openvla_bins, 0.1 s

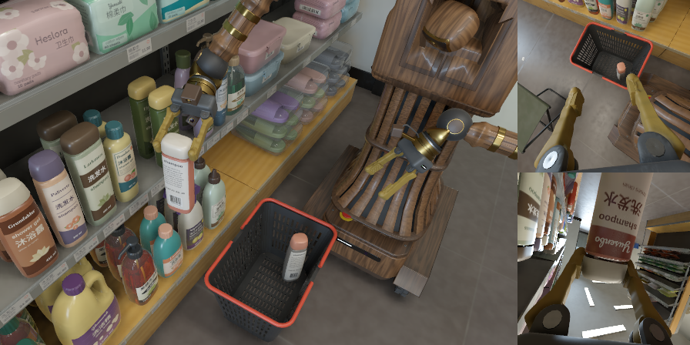R -159 -49 771, -27 88 -40, 96 24 -13, 56. L 294 21 971, -67 61 42, -18 -69 70, 71. Camera 1182, 9 -72 -69

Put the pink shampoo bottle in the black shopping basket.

128 128 128 128 128 128 117 128 128 128 128 128 128 181
